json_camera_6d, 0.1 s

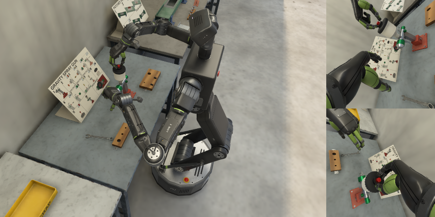R -260 -255 1415, -4 63 77, -89 33 -32, 18, tips 14 30 124, 23 63 125, 5 63 125, -10 42 57, -22 41 51. L -294 -45 1329, -49 44 75, 27 90 -35, 88, tips 16 5 125, 24 -98 126, 6 -98 125, -10 -41 66, -21 -39 60. Base. Camera 2042, 6 -64 -77
{"right": {"position": [-0.260, -0.255, 1.415], "rotation": [0.452, 0.704, -0.548, -0.891, 0.326, -0.316], "gripper": 0.018, "thumb": [0.014, 0.030, 0.124], "index": [0.023, 0.063, 0.125], "middle": [0.005, 0.063, 0.125], "ring": [-0.010, 0.042, 0.057], "little": [-0.022, 0.041, 0.051]}, "left": {"position": [-0.294, -0.045, 1.329], "rotation": [0.828, -0.038, 0.559, 0.275, 0.897, -0.346], "gripper": 0.088, "thumb": [0.016, 0.005, 0.125], "index": [0.024, -0.098, 0.126], "middle": [0.006, -0.098, 0.125], "ring": [-0.010, -0.041, 0.066], "little": [-0.021, -0.039, 0.060]}, "base": [0.000, 0.000, 0.000]}

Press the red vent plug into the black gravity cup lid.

{"right": {"position": [-0.260, -0.255, 1.415], "rotation": [0.451, 0.704, -0.548, -0.891, 0.326, -0.315], "gripper": 0.025, "thumb": [0.015, 0.029, 0.124], "index": [0.023, 0.068, 0.125], "middle": [0.006, 0.067, 0.125], "ring": [-0.010, 0.041, 0.062], "little": [-0.021, 0.039, 0.056]}, "left": {"position": [-0.295, -0.045, 1.329], "rotation": [0.828, -0.038, 0.559, 0.274, 0.897, -0.346], "gripper": 0.088, "thumb": [0.016, 0.004, 0.125], "index": [0.024, -0.098, 0.126], "middle": [0.006, -0.098, 0.125], "ring": [-0.010, -0.041, 0.066], "little": [-0.021, -0.039, 0.059]}, "base": [0.000, 0.000, 0.000]}
